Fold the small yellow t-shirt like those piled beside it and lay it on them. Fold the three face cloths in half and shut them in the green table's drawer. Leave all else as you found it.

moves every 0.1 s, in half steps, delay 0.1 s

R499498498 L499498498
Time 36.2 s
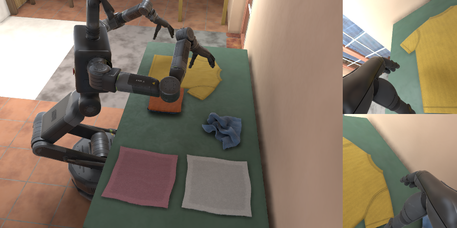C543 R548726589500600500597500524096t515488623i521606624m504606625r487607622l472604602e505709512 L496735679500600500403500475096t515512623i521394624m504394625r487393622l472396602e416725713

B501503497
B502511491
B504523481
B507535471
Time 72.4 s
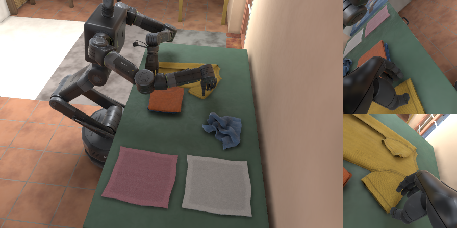C543 R555759574500600500530500595036t515521624i521572625m504572625r488573622l472575609e476718539 L477759602500600500507500600037t515479624i521428625m504427625r487427622l472425609e504736697

R499512504 L499514504
R497512503 L499512504500502498500
R497512503 L499514504
R497512503502500500500 L499512504
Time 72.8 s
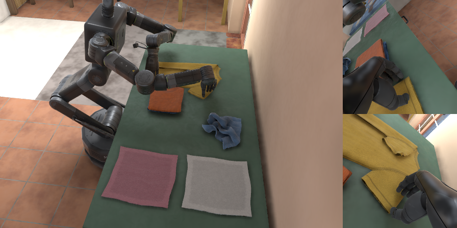C543 R555763574500600499530500595036t515521624i521572625m504572625r488573622l472575609e475720540 L477762603501600500508500600037t515479624i521428625m504427625r487427622l472425609e503737698

L497508503
hold
L498498501
hold
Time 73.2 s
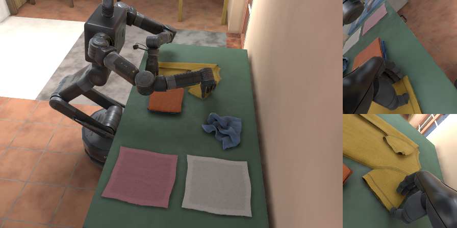C543 R555764575500600500530500595036t515521624i521572625m504572625r488573622l472575609e475721540 L477764603501600500508500600037t515479624i521428625m504427625r487427622l472425609e503738698

hold
R500500502 L500498502
R500502502 L500502502
R497504503 L500504502
R497504503 L500506502
R498504501 L498504501
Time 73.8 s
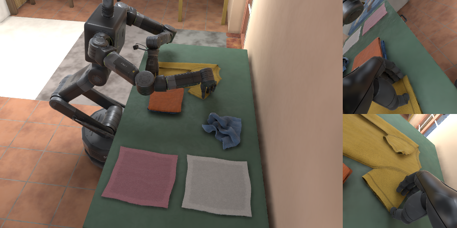C543 R555765575500600500530500595036t515521624i521572625m504572625r488573622l472575609e476721540 L477765603501600500508500600037t515479624i521428625m504427625r487427622l472425609e502738698

R498504501 L498506501
R498506501 L498506501
L500506502
Lt501499500
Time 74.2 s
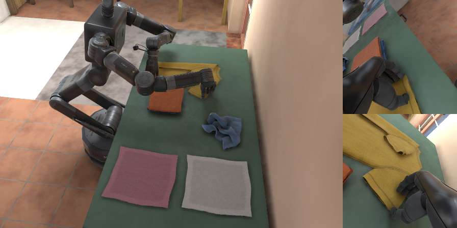C543 R555765575500600500530500595036t515521624i521572625m504572625r488573622l472575609e475722540 L477766603501600500508500600037t514479624i521428625m504427625r487427622l472425609e502739698

Ri501500501m500500501
hold
R498506501 Lt501499501
hold
R498508501 Lt501498501
Rm500501500 Lm499500500
Rt500503500i500496500m500497500r500497500l500497500 Lt501496500i500503500m500503500r500503500l500503500
R499506504t500505500i500494500m500495500r500495500l500494500 L499506506t500493499i500505500m500505500r500505500l500506500
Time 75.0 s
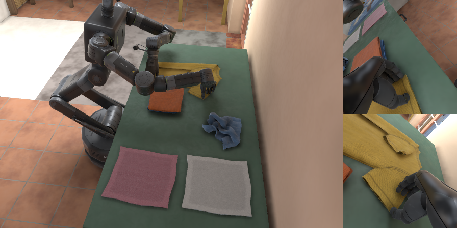C543 R555765575500600501530499595036t515521624i521572626m504572625r488573622l472575609e476722540 L477765603501600500508500600036t515479625i521428625m504427625r487427622l472425609e502739698

R501506506i500493500r500495500 L498504508i500505500m500505500r500505500
R500506508t500505500i500493500m500495500r500495500l500495500 L500504508t500493500i500505500m500505500r500505500l500505500
R499506506t500504500i500493500m500495500r500495500l500495500 L500504508i500505500m500505500r500505500l500505500
R499506506t500504500i500493499m500495500r500495500l501495500 L500504508t501496500i500505500m500505500r500505500l500505500
